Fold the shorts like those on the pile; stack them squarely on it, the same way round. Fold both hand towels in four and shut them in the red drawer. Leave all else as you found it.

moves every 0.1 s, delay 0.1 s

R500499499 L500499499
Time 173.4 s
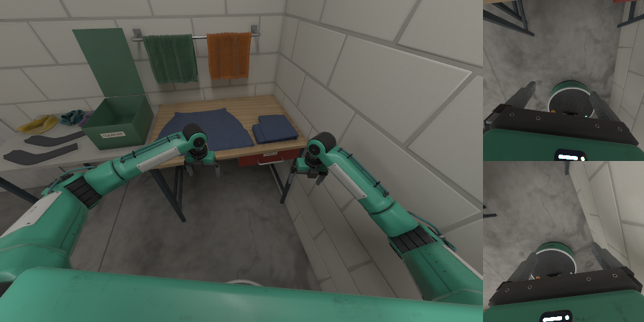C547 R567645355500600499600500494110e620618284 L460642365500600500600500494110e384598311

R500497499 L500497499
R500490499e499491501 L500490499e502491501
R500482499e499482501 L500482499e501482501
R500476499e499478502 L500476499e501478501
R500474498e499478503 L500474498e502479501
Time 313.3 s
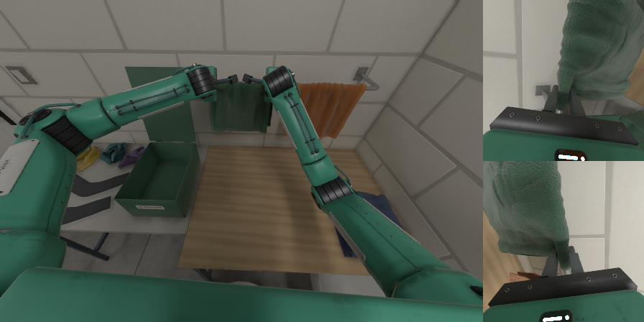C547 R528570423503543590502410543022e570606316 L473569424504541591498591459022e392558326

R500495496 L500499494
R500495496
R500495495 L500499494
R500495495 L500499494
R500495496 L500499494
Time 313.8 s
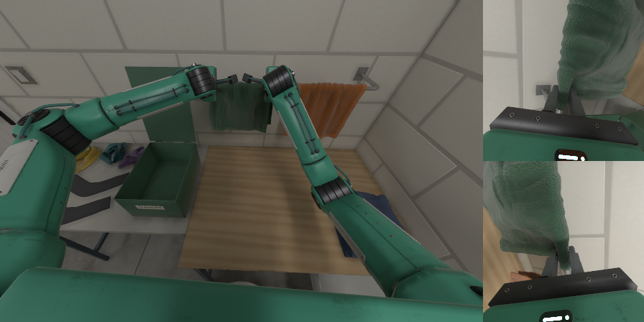C547 R528570422503543590502410543022e569606315 L473568423504541591498591459022e391558325

R501495496 L500499494
R501495496e496501500 L500499494
R500495496 L500499494
R500495496 L500499495499500501496
R501496498
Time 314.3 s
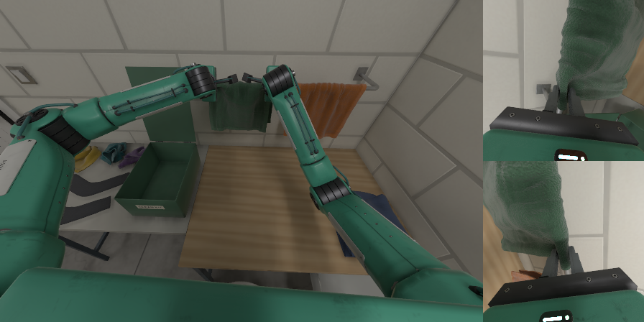C547 R527569421503543590502410543021e568607316 L473568422504541591498591459019e391557326

R502498500501500500496 L501500499499500500496
R502501501 L501500499
R502502500500500500496 L501500499500500500496
hold
R502503501500501500496 L500500499500500500497
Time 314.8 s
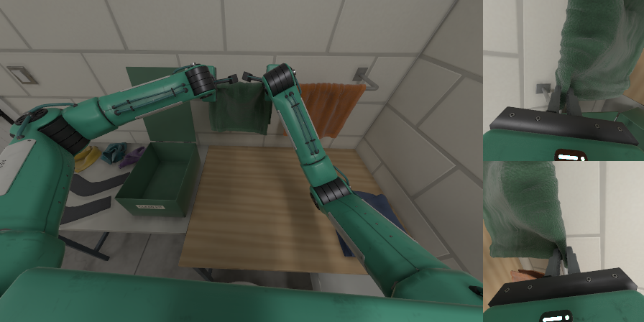C547 R527567420503542591502409542014e569607317 L473568422504542591498591458013e391557326

hold
R502503501499500499497 L501500500499500500497
hold
R502503501500500500500
hold
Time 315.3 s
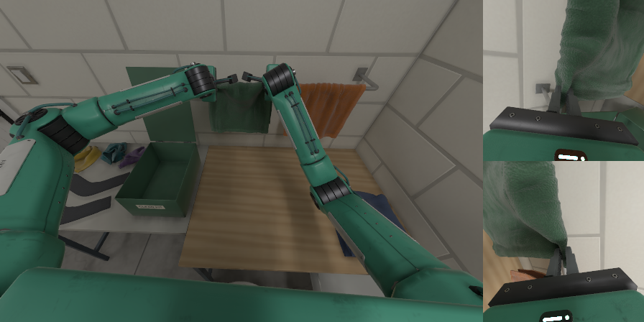C547 R527567420503542591501409542010e569606317 L473568422504543590498590457011e391557326

R502503501499500500497
hold
hold
hold
hold
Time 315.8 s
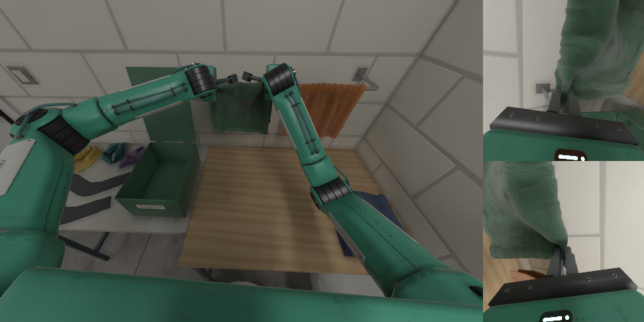C547 R527567420503542591501409542009e569606317 L473568422504543590498590457011e391557326

hold
hold
hold
hold
hold
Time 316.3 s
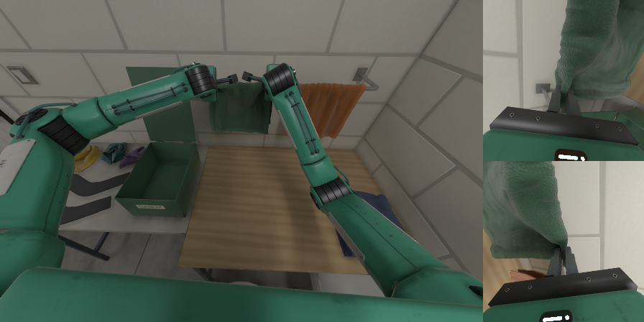C547 R527567420503542591501409542009e569606317 L473568422504543590498590457011e391557326

hold
hold
hold
hold
hold
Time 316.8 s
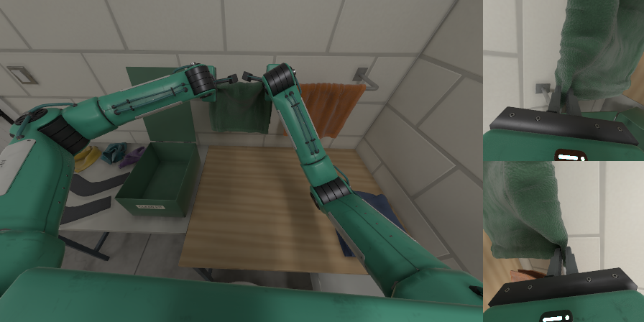C547 R527567420503542591501409542009e569606317 L473568422504543590498590457011e391557326

hold
hold
hold
hold
hold
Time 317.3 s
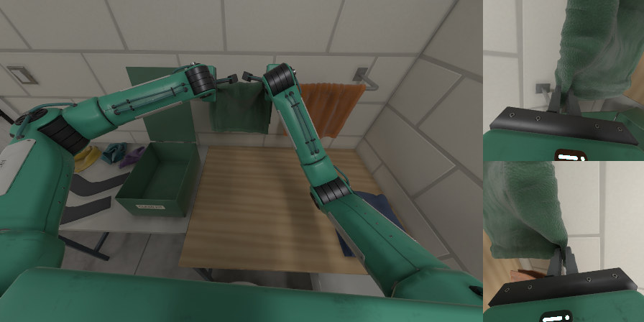C547 R527567420503542591501409542009e569606317 L473568422504543590498590457011e391557326

hold
hold
L501499499500500500494
R502504500 L501499499500500500494
R502504499 L501498499500500500495
R502503499 L501498498501500500495
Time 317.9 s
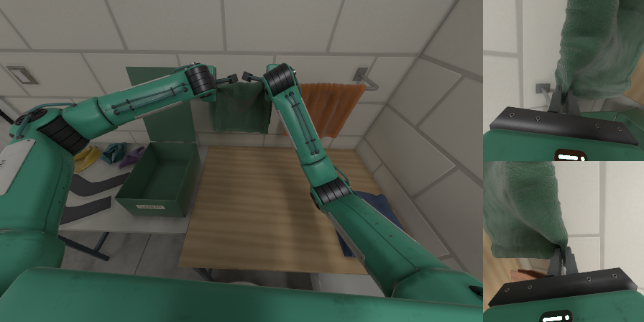C547 R527567420503542591501409542008e569606317 L473567421504543590498590457009e391557326

R502503499499501500500 L501498498501500500495
R502503498 L500498498
L500498497
R503503498 L501498497
hold
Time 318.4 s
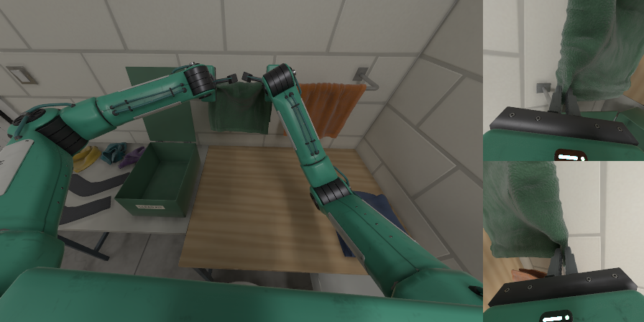C547 R527567419504542591502409542008e569607316 L473567421504542591498591458009e390557326

R502501499 L502498498
R501500498499500500500 L501498497
L501498497
hold
hold
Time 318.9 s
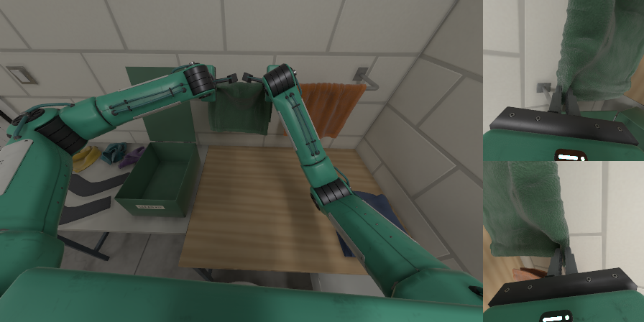C547 R528568419504543590502410543008e569607316 L473567420504542591498591458009e390557325

hold
hold
hold
hold
hold
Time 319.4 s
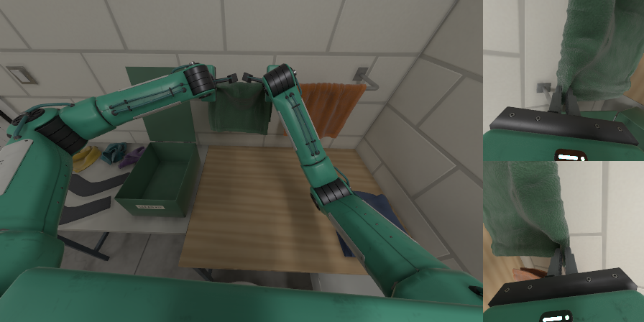C547 R528568419504543590502410543008e569607316 L473567420504542591498591458009e390557325

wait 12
R502496497 L500495497
R502491495 L500490496
R502485493 L500485494e499490499
R501480491501500500500 L499481492e499489499
R502476491 L499477492
R502473493501500501500 L499474493
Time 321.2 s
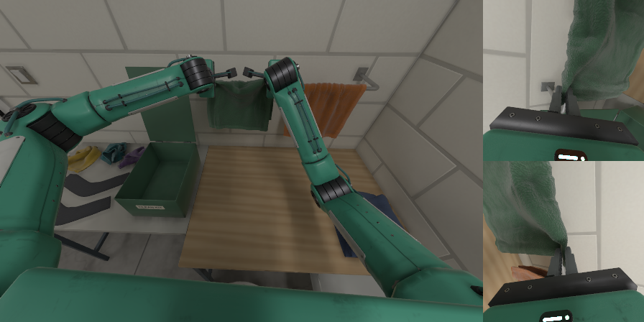C547 R528562416504543590501409543008e569604317 L472561418504542591498591458009e389553325

R502470494 L499472495
R502471495501500500500 L499472496501500500500
R503472496502500500500 L500472497502500500500
R503471496502500500500 L500471497502500500500
R502471496 L500472497502500500500
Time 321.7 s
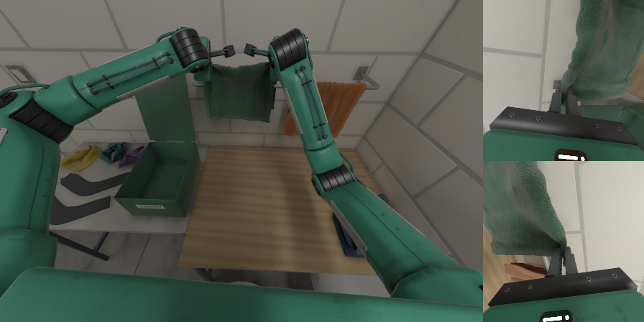C547 R529545414504540591502409540008e568593322 L471544416504541591498591459009e389545324

R502471497502500500500 L500471497e504487501
R502471497 L500471497501500500500e505485501
R502471495502500500500 L501471496502500500500e506485501
R502472494 L501472496
R502470494 L500470495
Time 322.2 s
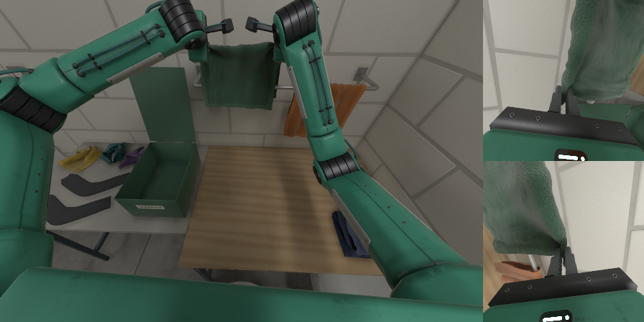C547 R530532413504538592502408538008e567586325 L471531415504538592498592462009e390540324

R501468494 L500468494
R501467492 L500466492
R502467490 L500467490
R502470489 L500469489
R501479487 L500479488
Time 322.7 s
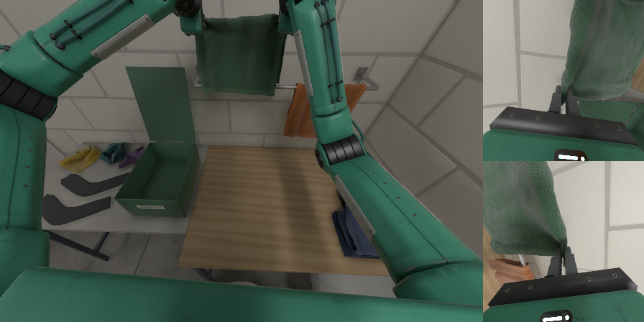C547 R530513409504538593502407538008e565570329 L470513411504538592498592462009e393530323

R501487486 L501487486
R501493483 L500493483
R501498479 L500497480
R501500475e498508499 L501500474e493497495
R501500472 L501500471
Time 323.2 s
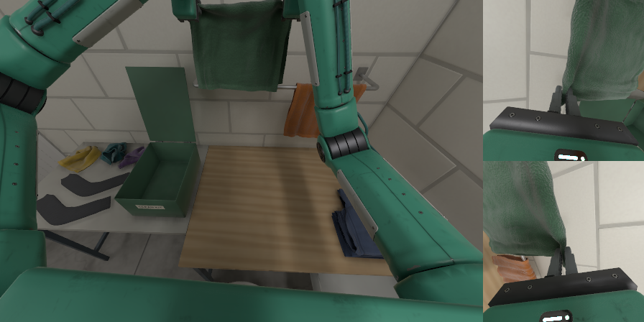C547 R530508401504538593502407538008e566569329 L470508404504538593499593462009e391528321

R500501470 L501501471
R501501473 L501501473
R501501479 L501501479
R501501486 L501501486
R501501492 L502500492
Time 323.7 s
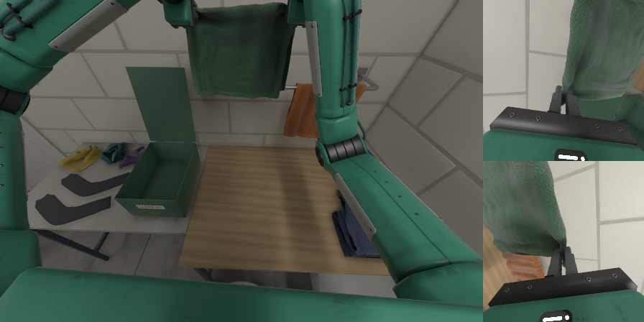C547 R530509387504537593502407537008e566573329 L470509390504538593498593462009e386528319

hold
L501499498
L501499498
hold
hold
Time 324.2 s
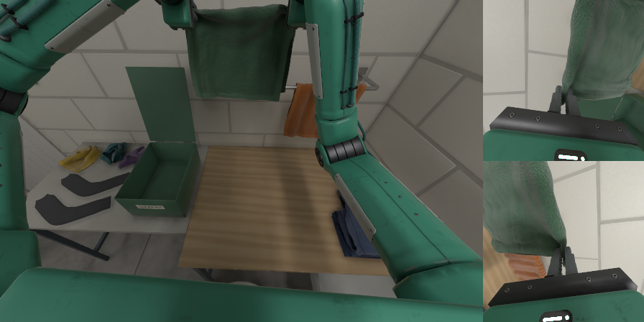C547 R530509386504538593502407538008e565573328 L470509389504538592499593462009e386527318

L502498498
R501498498 L502498497
hold
hold
hold
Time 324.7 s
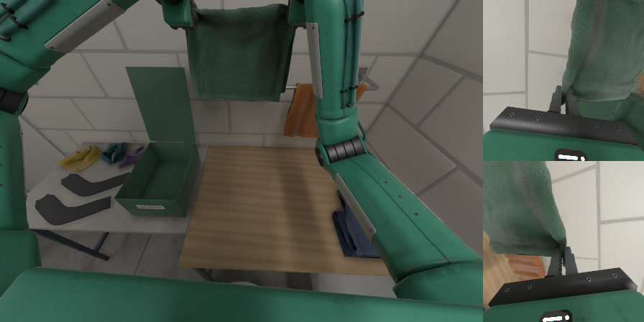C547 R530509386504538593502407538008e565572329 L471509388504538592498593462009e386527318

hold
hold
hold
hold
hold
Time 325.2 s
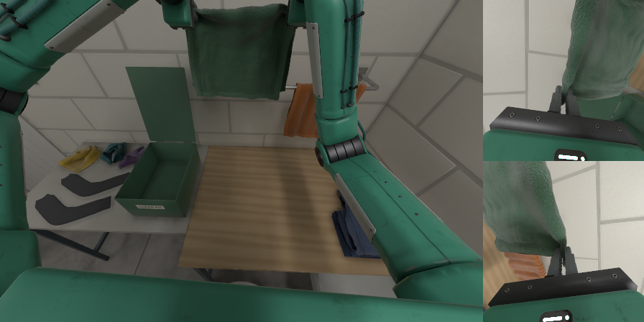C547 R530509386504538593502407538008e565572329 L470509388504538592498593462009e386527318

hold
hold
hold
hold
hold
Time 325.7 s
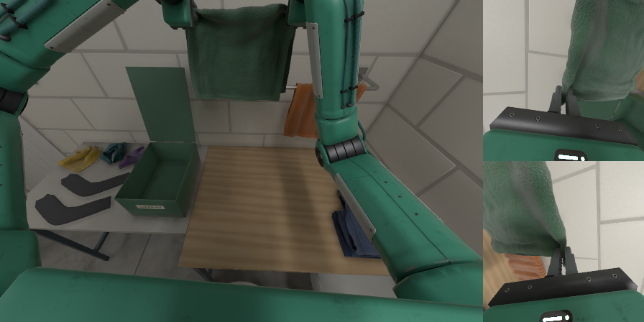C547 R530509386504538593502407538008e565572329 L470509388504538592498593462009e386527318

hold
hold
hold
hold
hold
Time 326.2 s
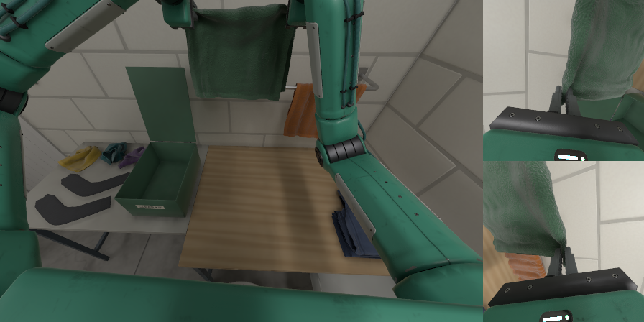C547 R530509386504538593502407538008e565572329 L470509388504538592498593462009e386527318

hold
hold
hold
hold
hold
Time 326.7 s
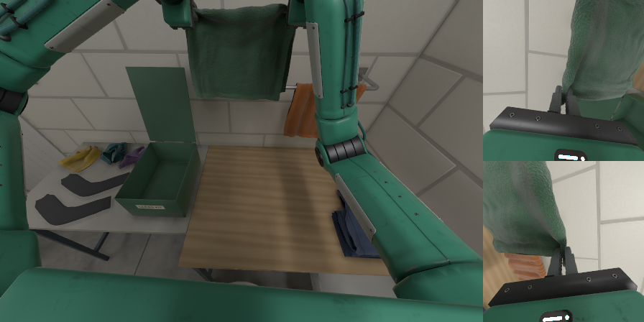C547 R530509386504538593502407538008e565572329 L470509388504538592498593462009e386527318

hold
hold
hold
hold
hold
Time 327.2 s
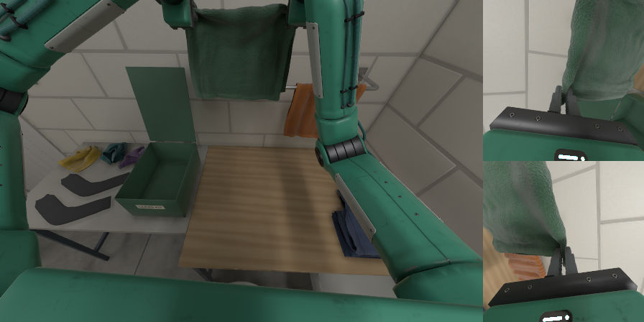C547 R530509386504538593502407538008e565572329 L470509388504538592498593462009e386527318

R503505498 L503505499
R505512499 L504512500
R507520501498500500500 L506519501499500501500
R509526501497500500500 L508526501497500500500
R510532501497500500500 L509532501497500500500e502512505
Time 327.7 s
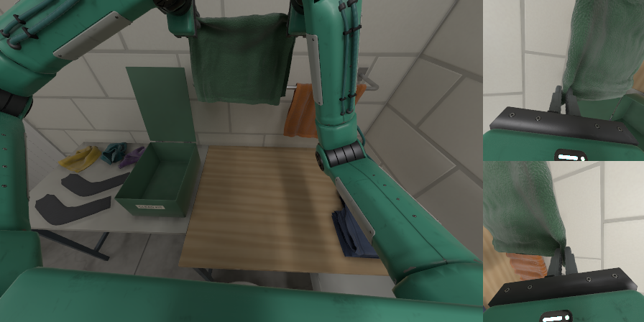C547 R532516387504539592501408539008e568580327 L472516389504539592498592461009e387531320

R511535501497500501500 L509536501497500501500e502513505
R511537501497500501500 L509537501497500500500e503516506
R510536500497500500500 L509536501496500500500e503516506
R509536500497500500500 L508535500496500500500
R509536500497500500500 L508536500497500500500
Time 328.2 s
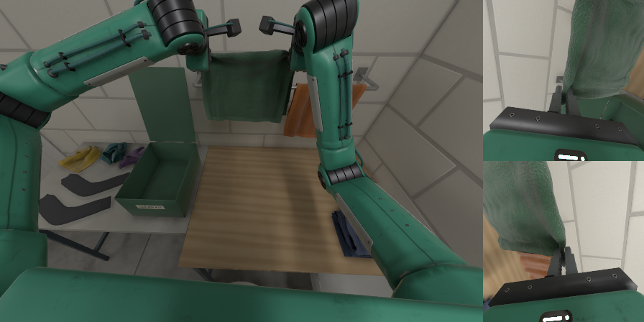C547 R536534388503544590502410544008e572593322 L476534390504544590498590456009e387537322

R509536500496500500500 L507536500497500501500
R509535499496500500500e506526485 L507535499497500501500
R508534499497501500500 L506534499497500500500
R507534499497501500500 L506534499497500500500
R507534499497500500500 L505534499497500500500
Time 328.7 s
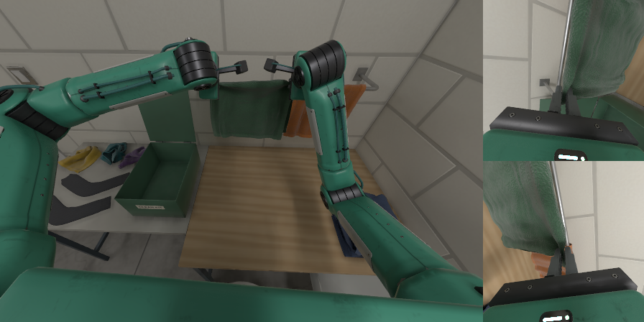C547 R541557388504550586502414550008e578610313 L480557391503550586498586450009e389548325

R507534499497500500500 L505534499497500500500e505513503
R507534499496500500500 L505534498496500500500
R506533499496500500500 L504533498496500500500
R505533499497500500500 L504533499497500501500
R505533498497500501500 L503533499497500501500
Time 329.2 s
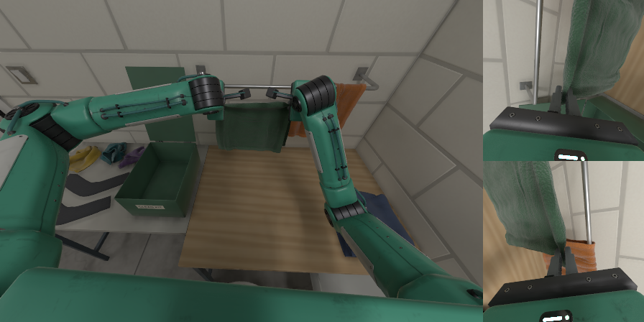C547 R544576389504556583502417556008e582621304 L483576391503556583498583444009e391556326

R505533498497500501500e502518482 L503533498497500500500
R504532498497500500500 L502532498497500500500
R503532498497500500500 L501532498497500500500
R503532499497500500500 L501532498497500500500
R503532498496500500500 L501532498496500500500e502512500
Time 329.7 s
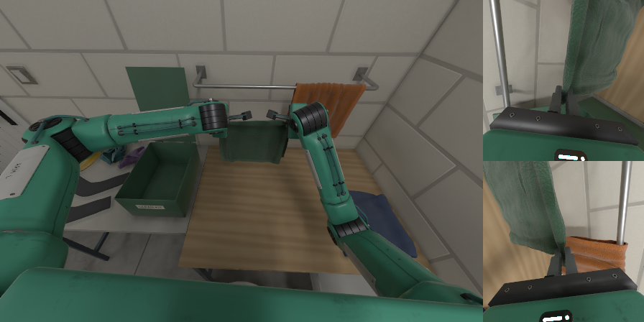C547 R546595389503561579503421561008e585630294 L484595391503561579497579439009e392566326

R503532497496500500500 L501531497497499501500
R502531495497500500500 L500531495497499501500
R501531492497500500500 L499531491496500500500
R501531485496500500500 L498531485496500500500
R501530479496501500500e501514477 L498530479497500500500
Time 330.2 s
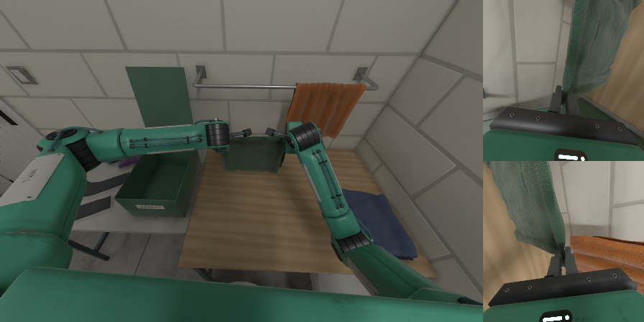C547 R547613386502566575503425566008e587637284 L484613389503566575497575434009e392573325

R501529476496501500500e501514475 L498529476496500500500
R500528475496500500500e503513476 L497528475496500501500
R500528475496500500500 L497527475496500501500
R500526476497500500500 L498526475497499500500
R500525475497500500500 L498526475497499500500e499512496
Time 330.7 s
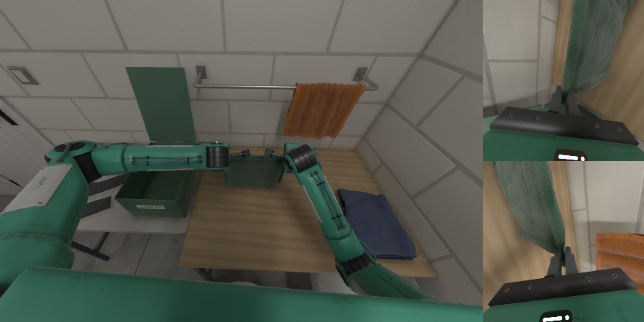C547 R547630373502572570503430571008e589644270 L484630376503571570497570429009e391582322

R500525473496500500500 L498525474496500501500
R500524473496501500500 L497523472496500501500
R500523473497501499500 L497522472497500500500
R500523472497500499500 L498523472497500500500
R500524471496500500500 L498524471497499501500
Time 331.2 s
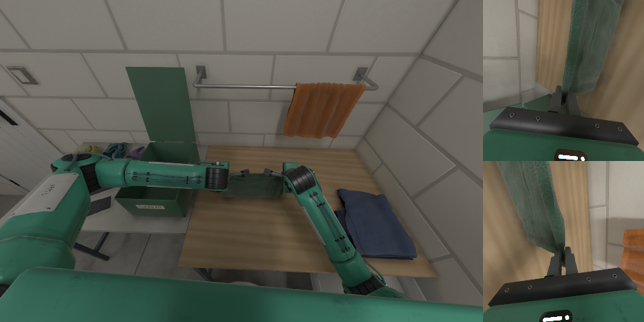C547 R546644359503576565503435576008e591649256 L483644362503576565497565424009e390589319

R500523471497500500500 L498523472497499501500
R500524471497500500500e503505471 L498524472496500501500e500512494
R500524472496500500500e502504472 L498524472496500500500e500511494
R500524473496500500500 L498524472497500500500
R500525473497500500500 L497525472497500501500
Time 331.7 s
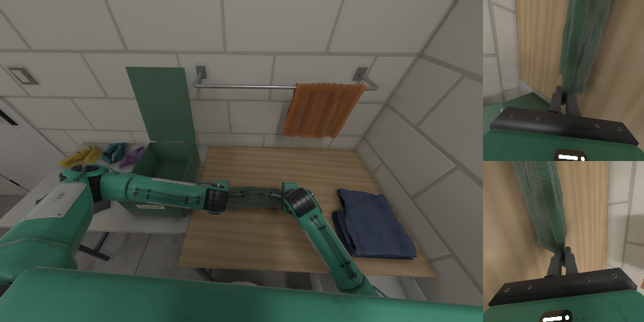C547 R545656346502580561503439579008e593651243 L482656349502579561497561421009e390595317

R500524473497501500500 L498524473496500501500
R500524472496501500500 L498524472496500500500
R500523473496500500500 L497523472497499500500
R499523472497500500500 L497523472497500501500e502513493
R500521472497500500500 L498521472496500501500e503512494
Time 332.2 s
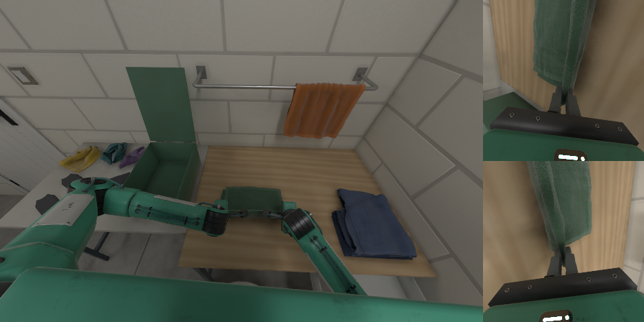C546 R545672330502584555504445584008e596651225 L482672332502583555496555417009e391606311

R500518473497500500500 L498518473e502512493
R500515476497500500500 L498515476497500500500
R500511482 L498510482
R500506488499500499500 L498507487
R501503493 L499503493
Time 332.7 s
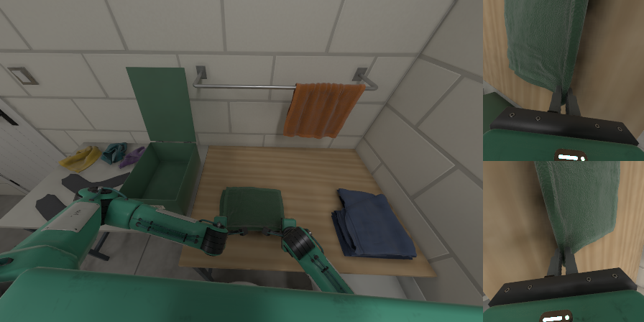C546 R544680318501586551504449586008e598649216 L481680320502586551496551414009e391611308

hold
hold
hold
hold
R501494503 L499495502
R501489506 L499490506
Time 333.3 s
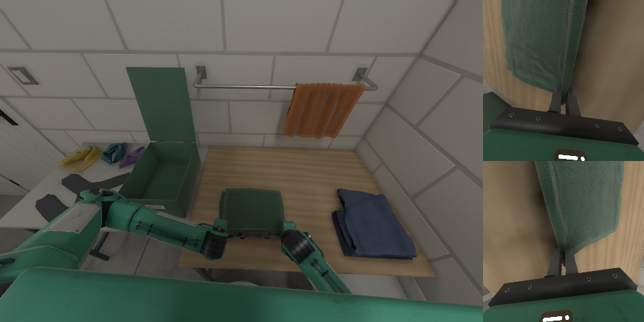C546 R544681316502586550503450586008e598649216 L481681319502586551496551414009e391611308

R501484511501501500500 L499484511
R501480515 L500479514501499500500
R501475518502500500500 L500475518502499500500
R501472520503500500500e493504522 L500473520503500500500
R501470521 L500471521503500500500
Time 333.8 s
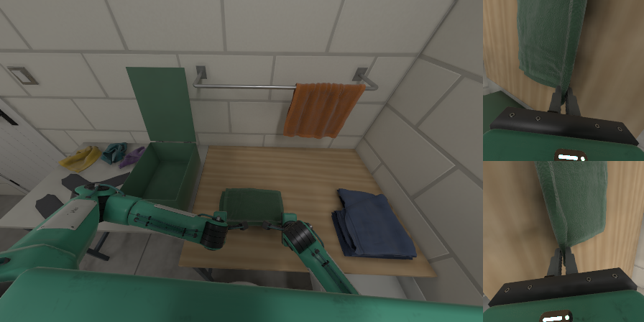C546 R544671324502585552504448585008e596651225 L481671327502585552497552415009e390605311

R501471520502500499500 L500471521e500481511
R501471521503500499500 L500472521502499501500e500481512
R501472521503501500500 L501472521503499500500e500484509
R501471521503500500500 L501471521503500500500e499484508
R501471520503500500500 L500471521504500500500e499483507
